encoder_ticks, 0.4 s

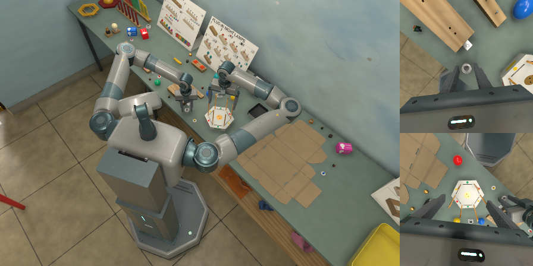R joints 96 44 -82 122 -80 98 -102, 499 -198 202, 0 0 -100, 0 100 0, 128. L joints 96 18 -111 110 89 -70 114, 517 24 30, 0 0 -100, 39 -92 0, 44. Torso joints 638. Base. Camera -393 -363 1364, 49 16 -85, 32 -95 1
3142,2554,1110,3435,1137,3159,892,128,3139,2252,789,3297,3057,1249,3342,44,638,0,0,2048

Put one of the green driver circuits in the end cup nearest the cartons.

3142,2554,1110,3435,1137,3159,892,128,3139,2251,789,3296,3059,1248,3342,0,638,0,0,2048
